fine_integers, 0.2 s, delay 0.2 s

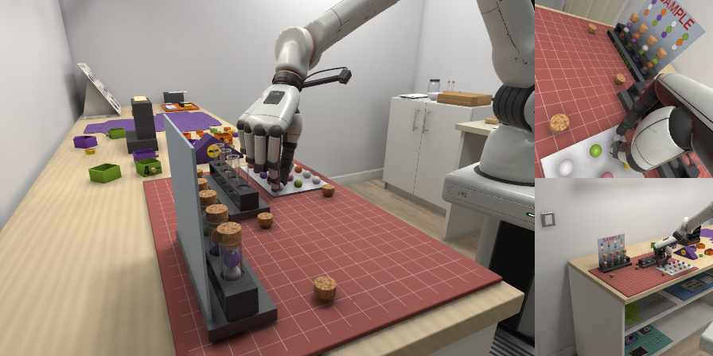R 633 -217 37, 2 1 -100, 89 45 2, 2, tips 21 48 177, 22 81 179, 9 62 99, -14 57 89, -30 57 80. Camera 1007 302 277, -52 -78 -35, -83 56 -2
63309,-21674,3672,16402,26626,317,183,2136,4826,17669,2249,8086,17897,903,6191,9935,-1371,5708,8868,-2976,5680,7961

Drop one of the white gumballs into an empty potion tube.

64065,-21458,8339,16407,26636,301,0,2244,5771,17419,2449,6886,17497,909,6187,9291,-1460,5828,8204,-2989,5840,7452
